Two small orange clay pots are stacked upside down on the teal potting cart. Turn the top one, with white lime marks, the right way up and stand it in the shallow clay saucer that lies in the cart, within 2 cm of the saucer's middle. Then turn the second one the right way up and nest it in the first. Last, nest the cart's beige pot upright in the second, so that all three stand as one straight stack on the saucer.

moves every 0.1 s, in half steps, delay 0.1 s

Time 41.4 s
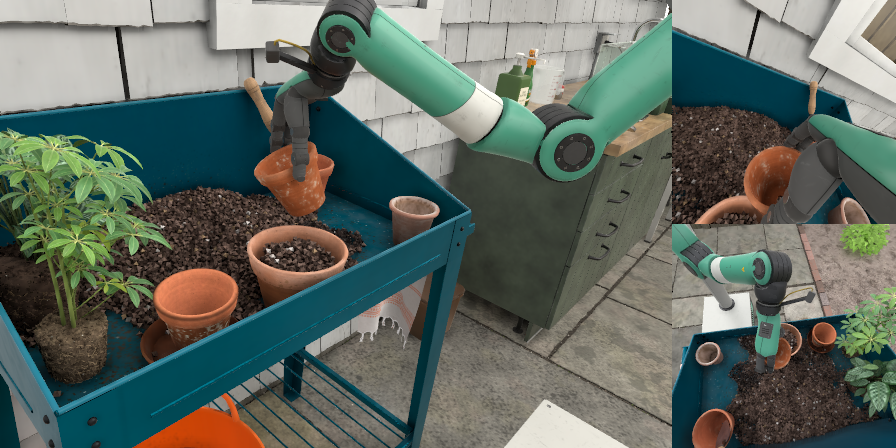C526 R484571456484599493468501595105t522495653i530624655m505617654

R471486409488506534500
R472494408489506537500
R473502406489506537500
R473512406490506535500
R474520404490506535500
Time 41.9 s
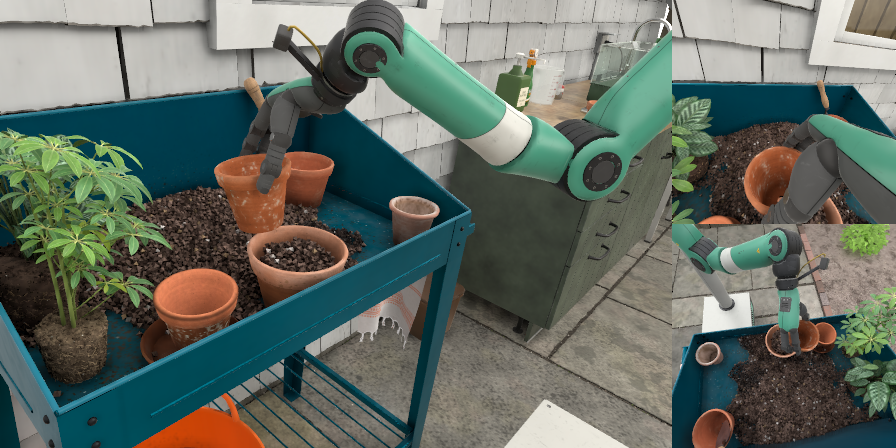C526 R475570430452587486473501596105t521495653i530624655m505617654

R476528405490506535500t499523502m502487499
R474534413491504531500
R475534426493504527500
R483526449494502519500
R488516471495502511500
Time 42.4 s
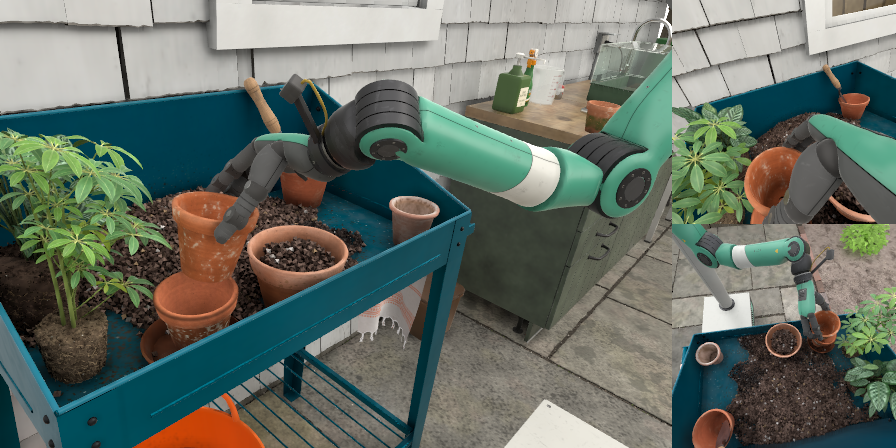C526 R467578407431570482477502597105t520494653i530623656m505616654

R493506491t502524503i498486503m501488500
R499498497
hold
hold
hold
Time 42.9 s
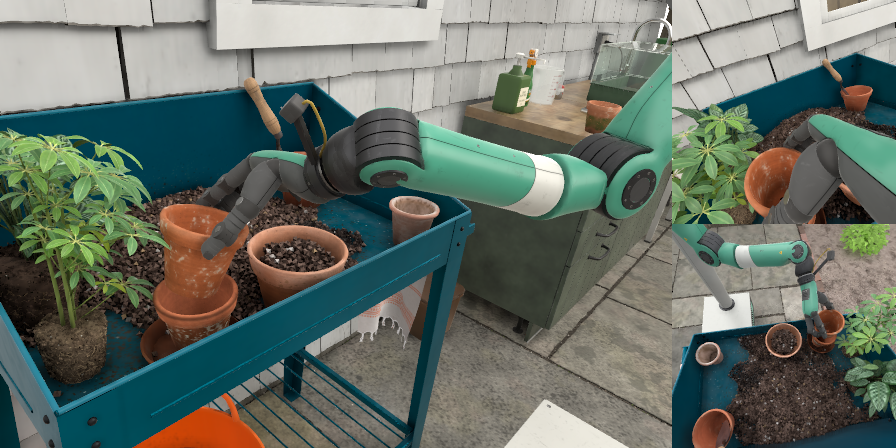C526 R466579406429568482478503597106t520493653i530623656m505616655

hold
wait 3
Rt503524503
hold
hold
R500506500503500497500
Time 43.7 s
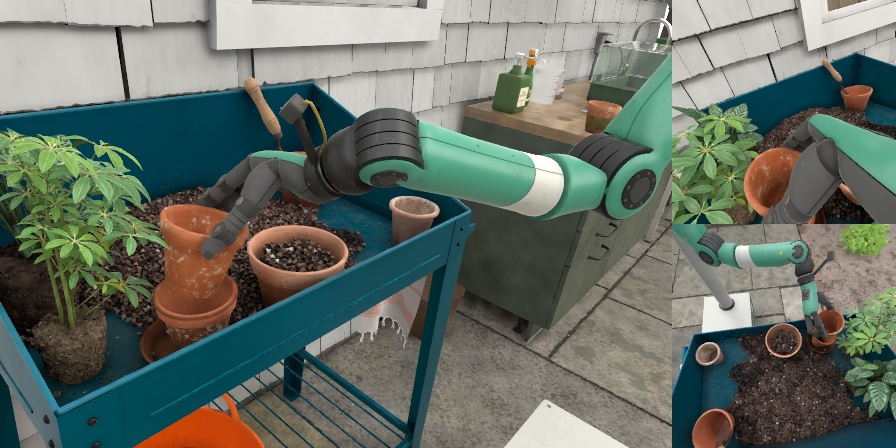C526 R466579406429569482478502597106t521493653i530623656m505615655

R498516499505500493500
R496530498507500490500
R494544498510500487500
R492554494509500484500
R488550493506500487500
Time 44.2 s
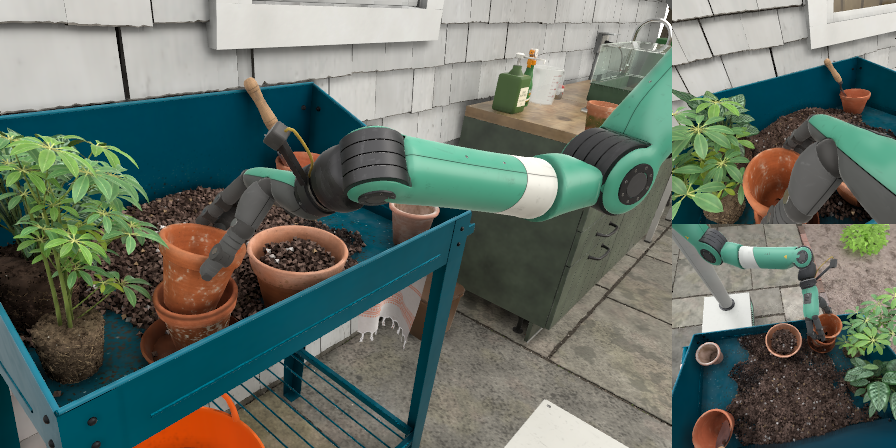C526 R465589406437576487478498597105t522493653i530622656m505615655

R489542495504500491500
R494546498504500491500t498524503m502490500
R498552495501498492500t497527503i499487503m500492500
R498554495499498493500
R499548491
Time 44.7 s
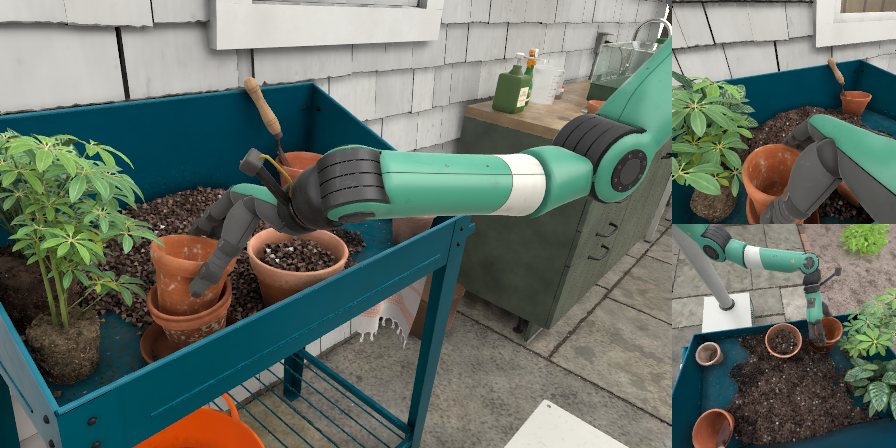C526 R463594406439579491478494597101t524502655i533630654m505618655

R500544489497498492500
hold
hold
hold
hold
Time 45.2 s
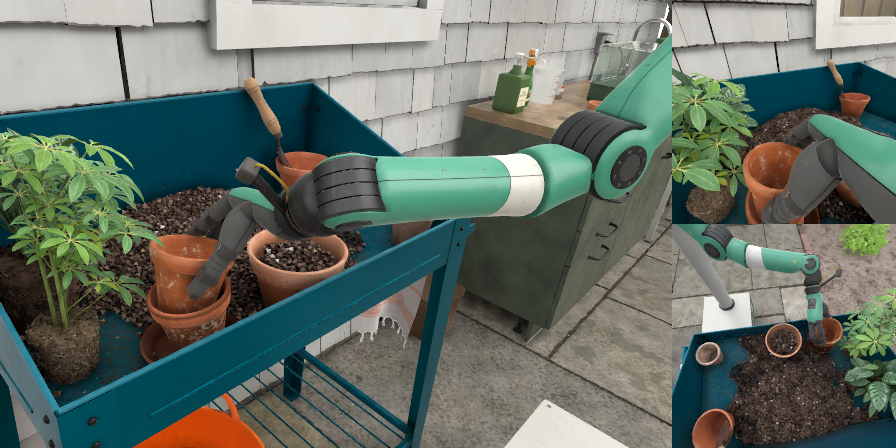C526 R463594406439579493479493597100t524504655i534631653m505618655

hold
R503538493
R503530493493498495500
R502520494495498496500
R501506498497498497500
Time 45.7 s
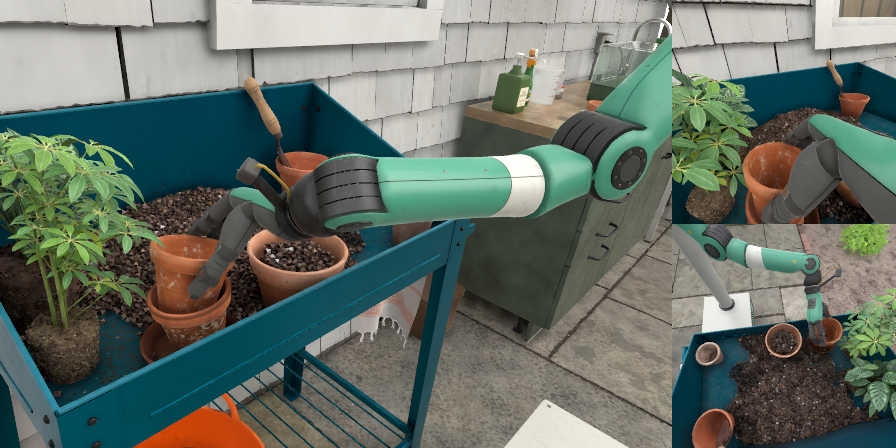C526 R463594406439579493479492597100t524504655i534631653m505618655

R503492503496498498500
R504482506498500499500
R505474509t500520501i497484504m502491499
R504476506
R503488503
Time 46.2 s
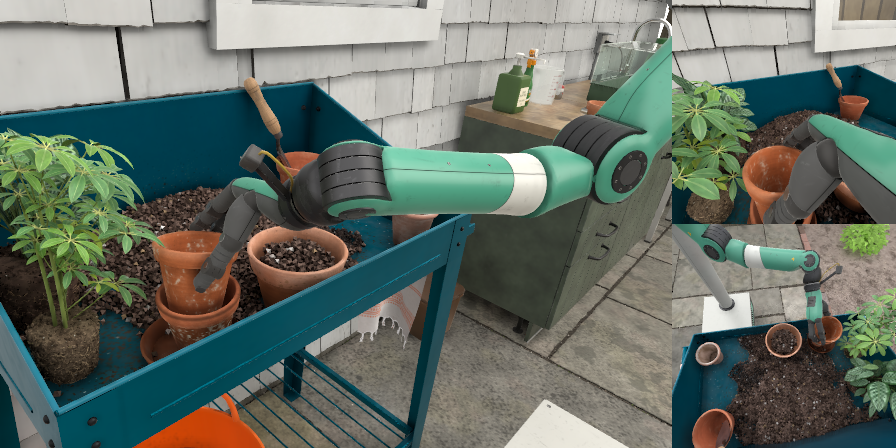C526 R464590407440579493479493597100t521501655i532626655m504616655

hold
Rt503521501i497487503m502492499
hold
hold
hold
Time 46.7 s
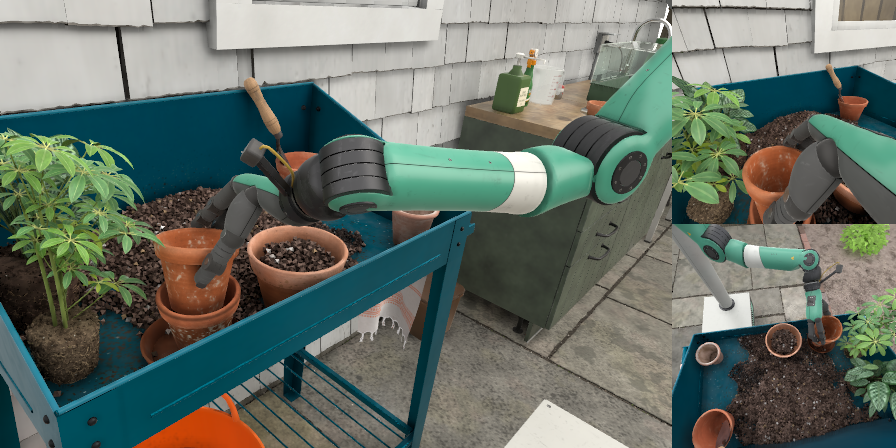C526 R464590407440579493479493597099t522501654i532626655m504615655

hold
Rt503522502
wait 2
Rt503521501
hold
R500496500502500501500
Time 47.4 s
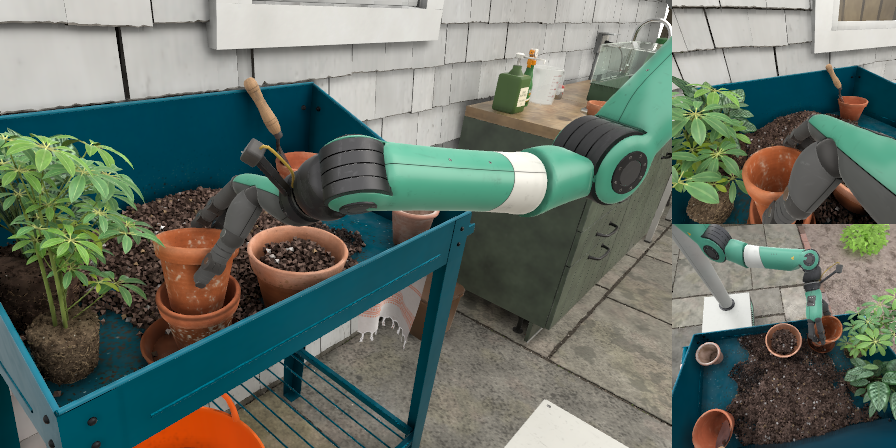C526 R464590407440579493479493597099t523501654i532626655m504615655

R501494498510500502500
R501494494516500503500t502522501
R502498490521500502500
R500502489521500502500
R500508489516500503500
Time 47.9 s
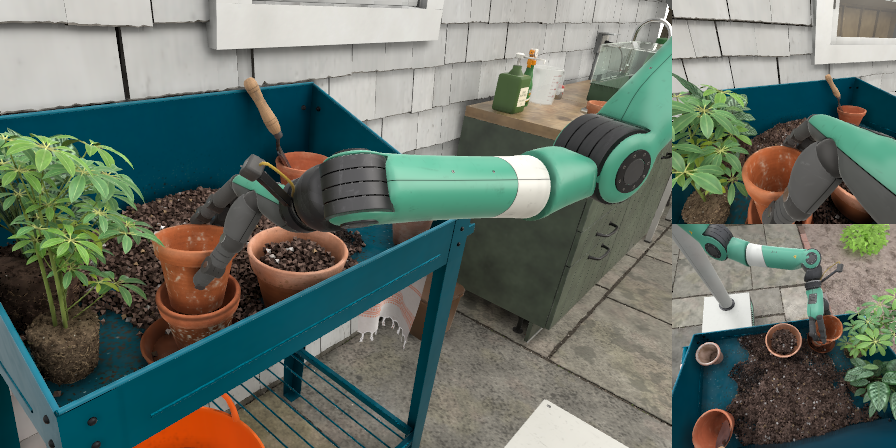C526 R464590406438579505479478595099t523501654i532626655m504615655

R501512494512500503500
R502512494507500503500
R502506494504500502500
hold
R500498500
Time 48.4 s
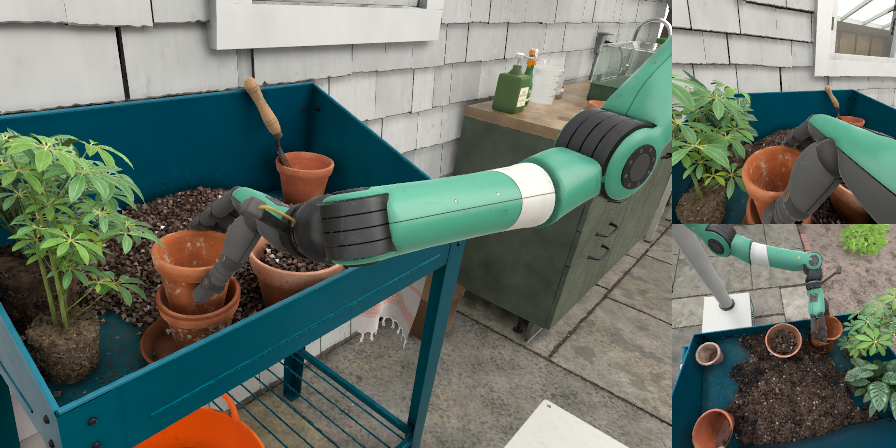C526 R464592405437577510480471593099t523501654i532626655m504615655

hold
Rt502521502i498488503
hold
hold
hold
hold
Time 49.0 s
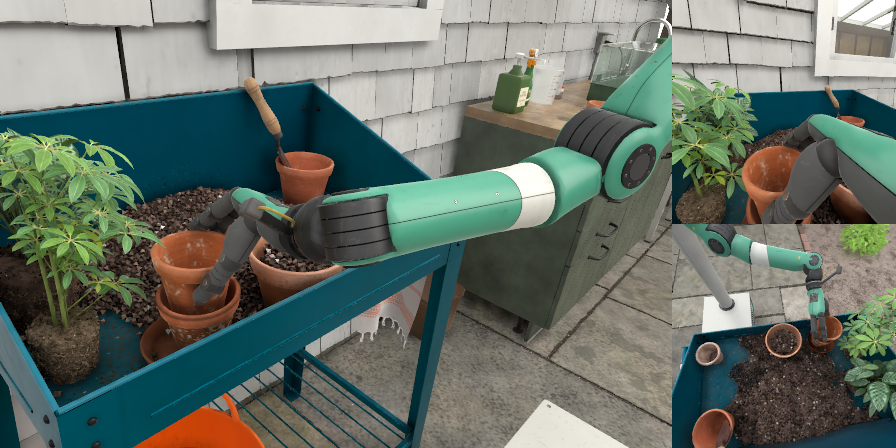C526 R464592405437577510480471593100t523501655i532626655m504615655

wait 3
R500502500
R500508500i498489503
R500512500
R502512501
R502510501t501523502
R500506500
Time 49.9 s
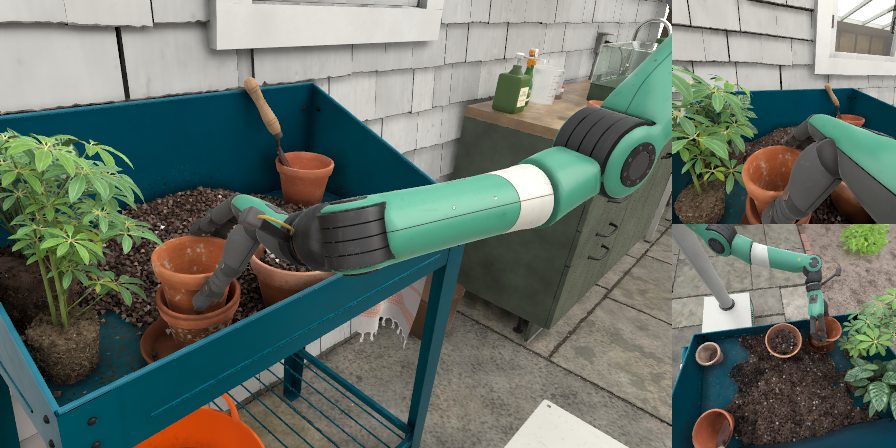C526 R464596405437577510480471593100t523501655i532627654m504616655

Rt501521501
R500498500
hold
hold
Rt501522501
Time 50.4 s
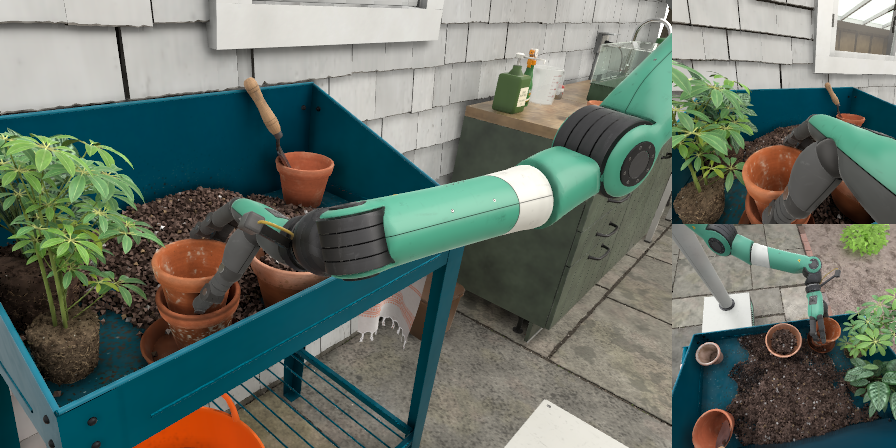C526 R464596405437577510480471593099t523502655i532628654m503617655

Rt501515501i498492502m501494500
Rt500504501i499498501m500498500
Rt500499500i500501500m500501500
Rt500499500m500502500
Rt500499501i500504499m501501500
Rt501498501i500504499m501502500
Rt501494499i500508496m501508500
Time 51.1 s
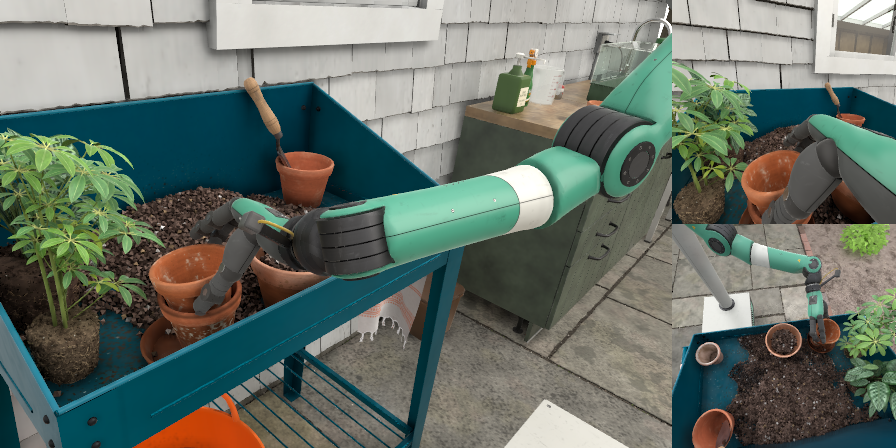C526 R464596405437577510480471593108t522496655i532630654m503620655

Rt500486495i499512494m502516497
Rt499477490i498514490m502518494
R500500500i498509494
Rt499491495i499502498
Rt502500499i500498501
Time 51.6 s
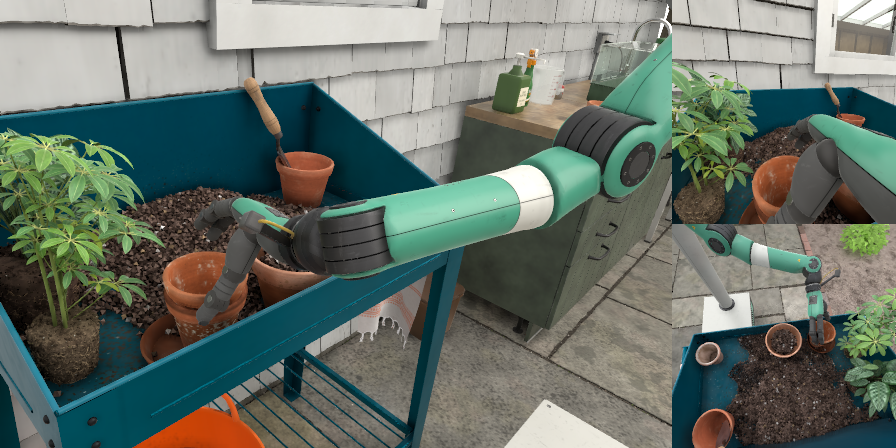C526 R464596405437577510480471593119t522475646i530644645m506639649

Rt502502501i500496503
Ri500496503
Rt498501500
hold
Rt498500500
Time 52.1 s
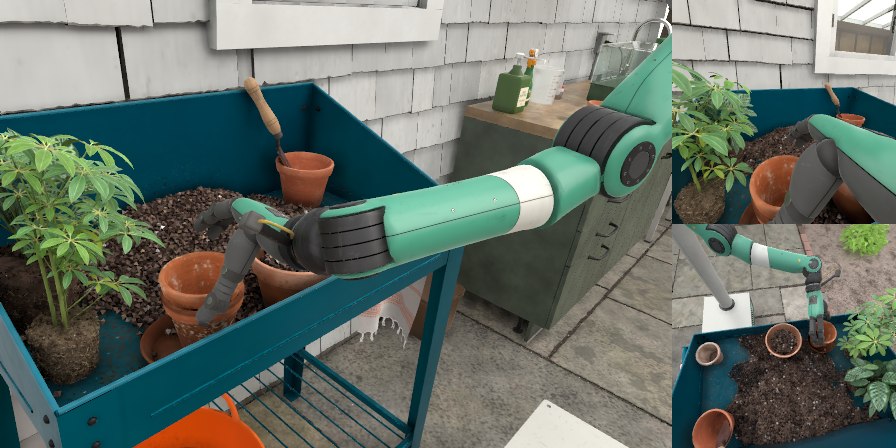C526 R464596405437577510480471593119t523477646i530639648m506640649

hold
hold
hold
R500504504494500499500t500504502i500495503m500496503
R499510506486502498500t500505503m500495503
R499518508477504497500m500495503
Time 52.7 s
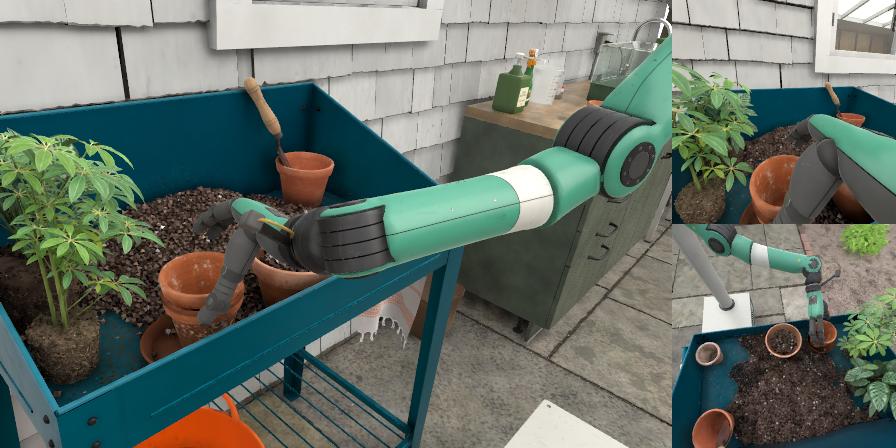C526 R464597405438578506480476595119t521479648i530636651m506637651

R499524508475506498500t500502500i500497501m500499500
R500530511475506498500t500506502i500495502m500497501
R499532506477504499500t500499499i500499500m500499500
R499526502483504499500t500503501i500498501m500498501
R501520503490502498500t500506502i500496501m500497501
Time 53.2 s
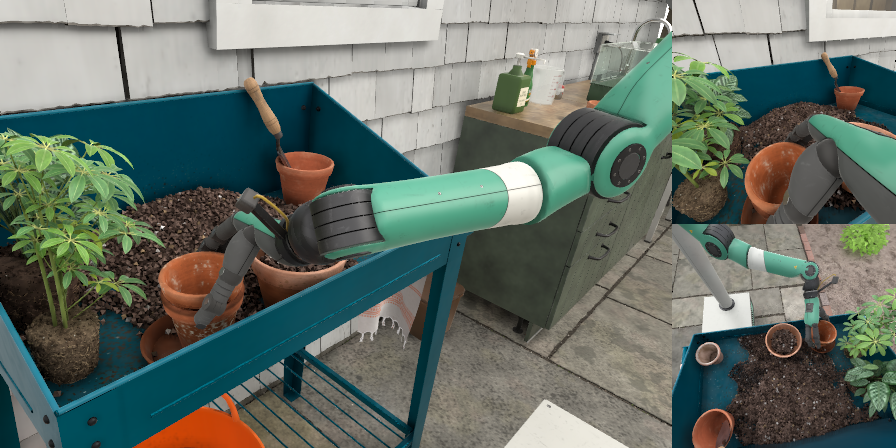C526 R464605406439579492485498599119t521483649i530632652m506634652

Rt501508502i500494502
R500502500498500499500t501497500i500503499m500502500
Rt501494499i500506498m500503499
R500500500t500493499i500506498
Rt500496499
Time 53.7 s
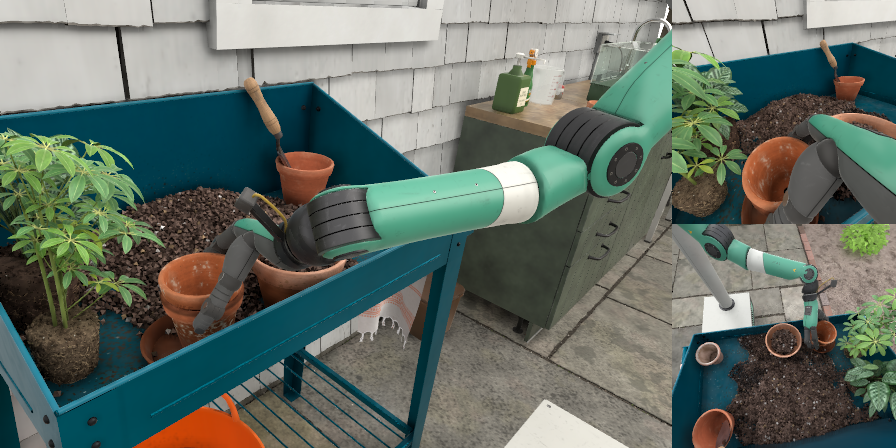C526 R464606406439579491485500599119t521481650i530635651m506634652

Rt500500499i500499500
Rt500502500
hold
hold
hold
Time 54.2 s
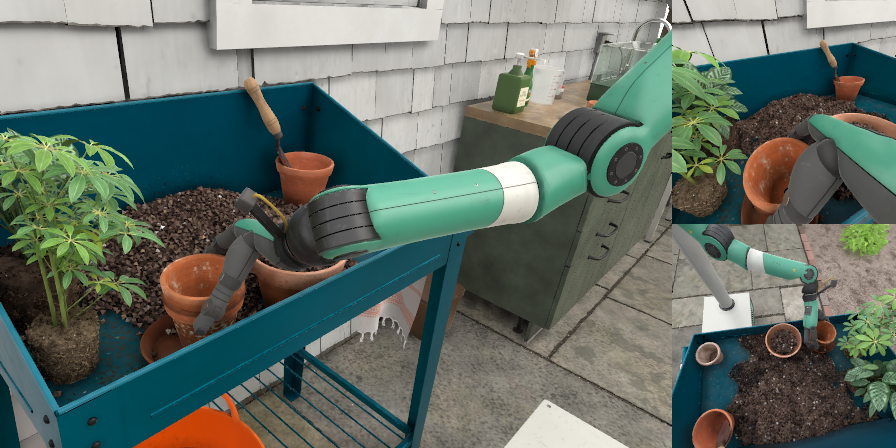C526 R464606406439579491485500599119t521482649i530633651m506634652

hold
hold
Ri500501500
R500500500t500505502i500496502m500495502
R500502500
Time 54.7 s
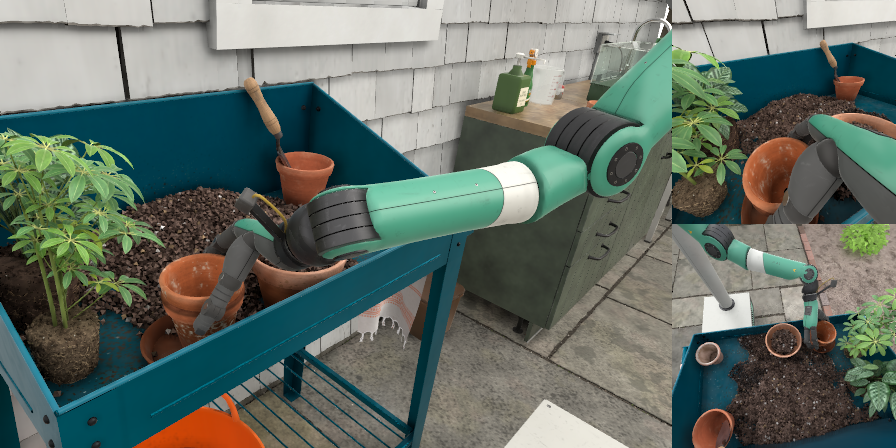C526 R464606406439579491485500599119t521482650i530634651m506634652

Rt500504502i500495502
Rt500498499i500501500m500496501
Rm500494500
hold
Rm500495500
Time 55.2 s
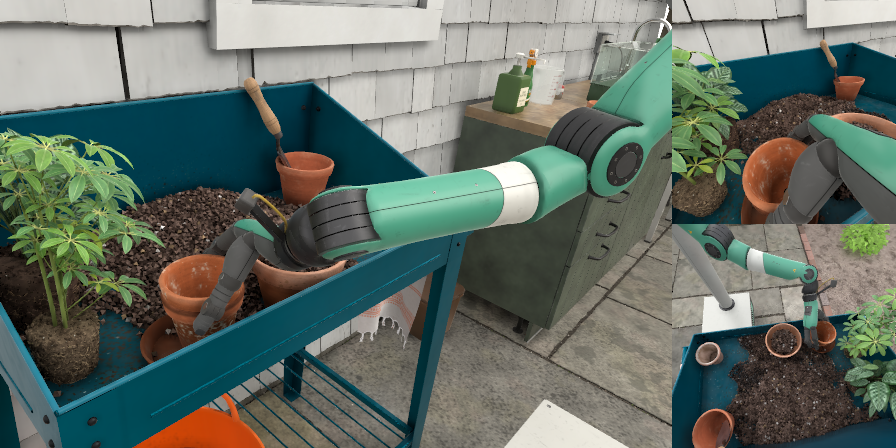C526 R464606407439579491485500599119t521483650i530634652m506625654

Rm500494500
Rm500494500
Rm500495500
Rm500494500
Rt500505501i500494502m500498500
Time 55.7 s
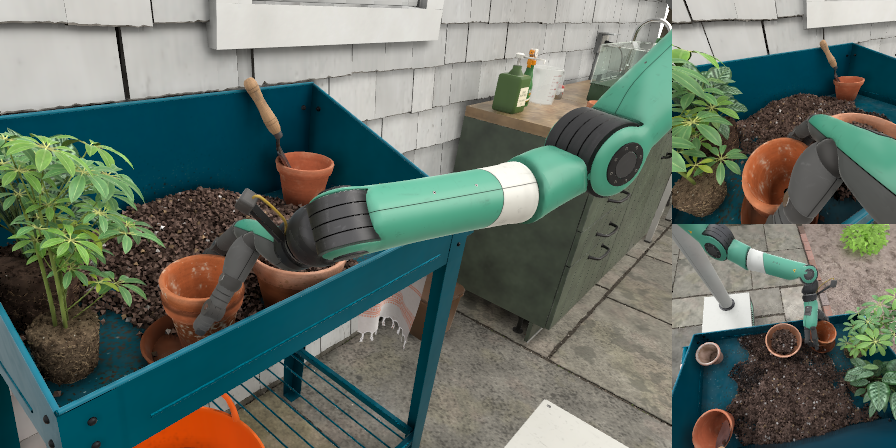C526 R464607407439579491485500599119t521482650i530633652m506618654

Rt500514504i499488504m500496501
Rt500524505i499484504m500493500
Rt500524505i499485504m500491500
R500498500t500522504
hold
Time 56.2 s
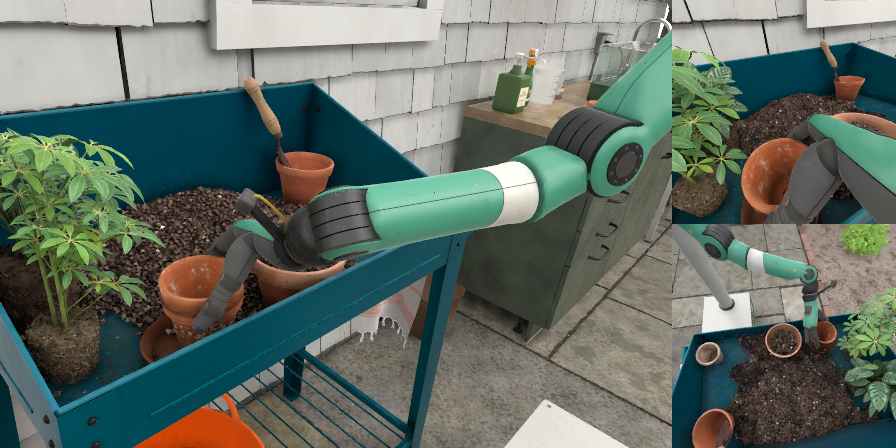C526 R464607406439579491485500599114t521488651i530629654m506617655

Ri500485504
hold
hold
hold
R498496499
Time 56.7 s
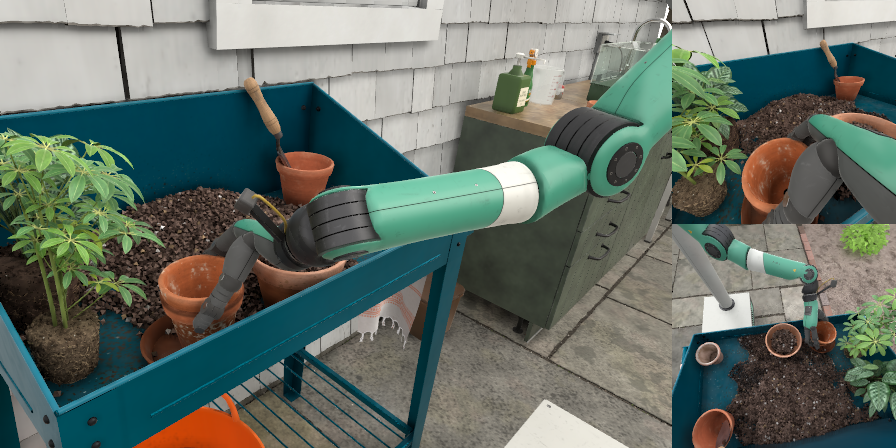C526 R464606406439579491485500599114t521489652i531631653m505617655

R495496496
R492496492
R493496491
R494498493
R495502496
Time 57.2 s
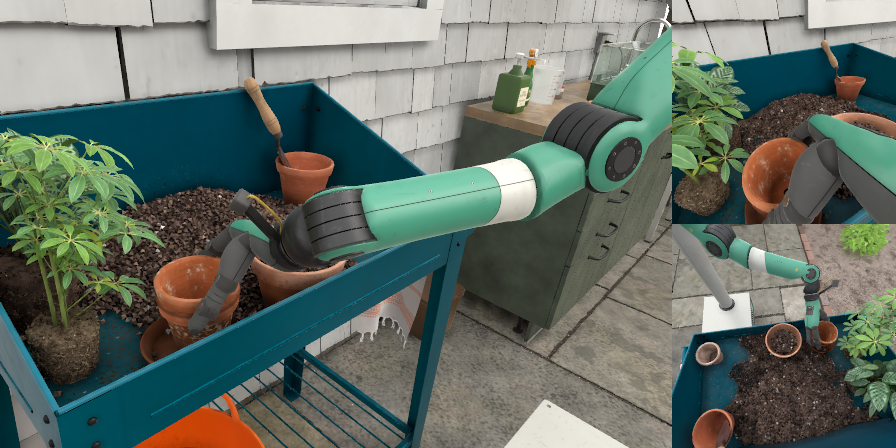C526 R462606405439579491485500599115t521489652i531631653m505618655

R497502497
R499502497t500518503m501490500
hold
R500502500
hold
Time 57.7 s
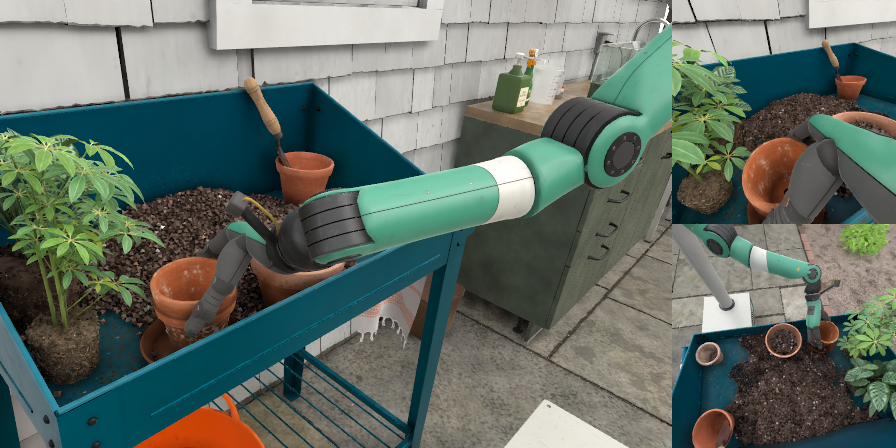C526 R462607404439579491485500599115t521489652i531631653m506618655

hold
hold
hold
Ri498482505
hold
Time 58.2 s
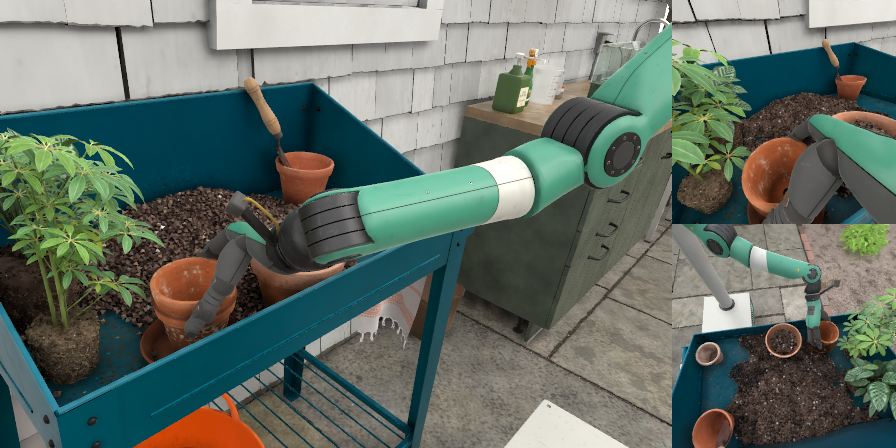C526 R462607404439579491485500599116t521489652i530633652m506618655

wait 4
R500500500t500510502i499488504m500494500
R500498500t500502501i500498501m500499500
Rt500499500i500501500m500501500
Ri500501499m500501500
Rt500501500i500501499m500502500
R500498500t500499500i500503498m500502500
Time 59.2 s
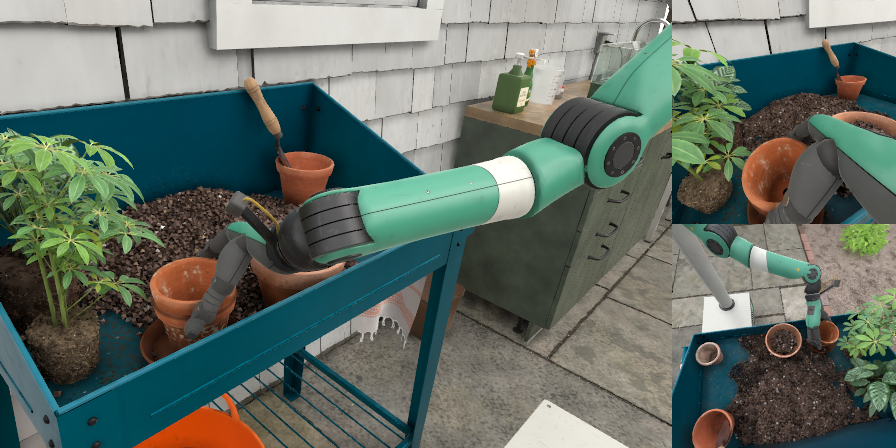C526 R462606404439579491485500599119t522486651i530635651m506620655

R506488502t500494499i500506496m500511500
R514474504t500491496i500509494m500516496
R528456512500498500500t500494497i500505496m500513496
R542448524502494496500i500501499
R557452544504488495500t500501500i499497502
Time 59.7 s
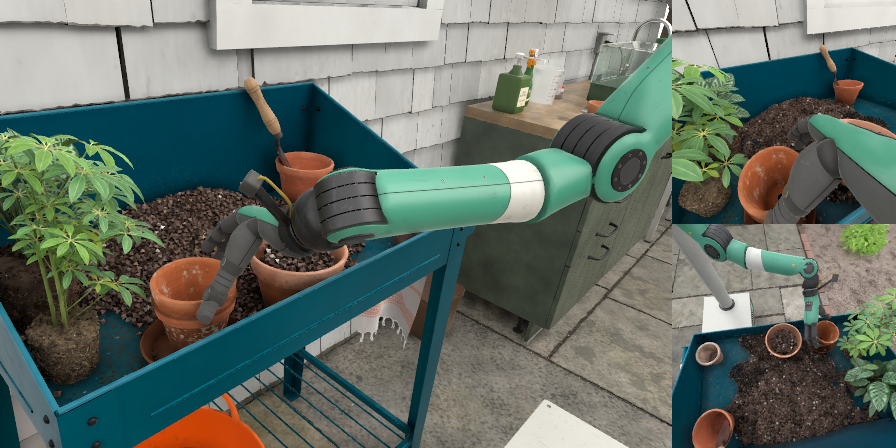C526 R469596408441580489481500598119t522478649i530642646m506636651

R566464559505484493500t500501500i499495503
R571478572504482491500t500502500i500495503
R571490578507480490500i500496502
R571498583507478490500
R569502584507478490500i500499501
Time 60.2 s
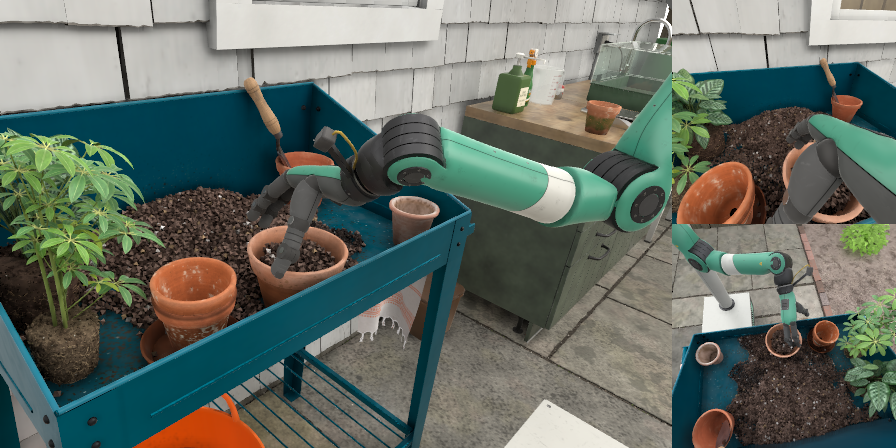C526 R488592426450585483464497593119t522480649i530636649m506637651

R569502584506478492500
R569502584506478492500
R567502583506478492500
R566504585506478492500
R566502585506478492500
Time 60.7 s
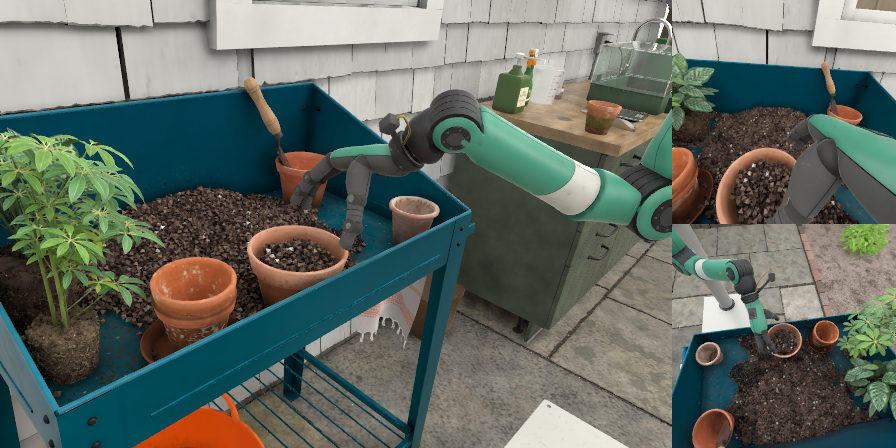C526 R507593450461590478445496583119t522480649i530636650m506637651

R566500585505478493500
R566500585505478493500
R567500583505478493500
R567500583505478493500
R568500586505478493500
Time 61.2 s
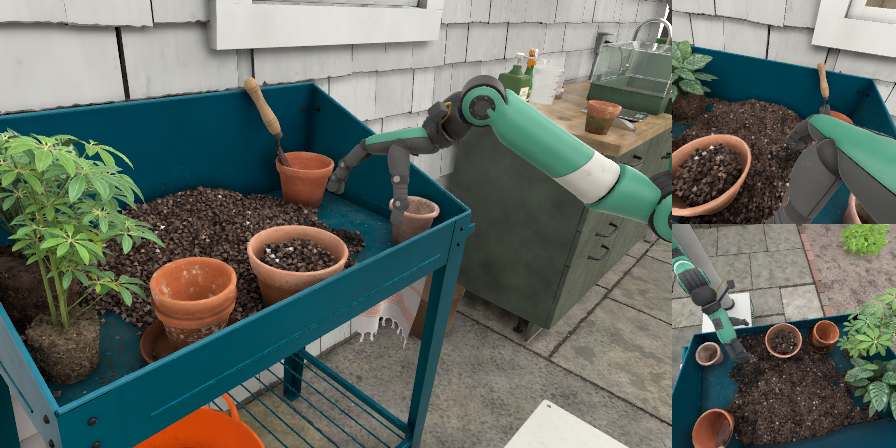C526 R526593473472592475427497569119t522480649i530636650m506637651

R566498585503478493500
R566498585503478493500
R566498585504478495500
R564498584504478495500
R560500578504480495500
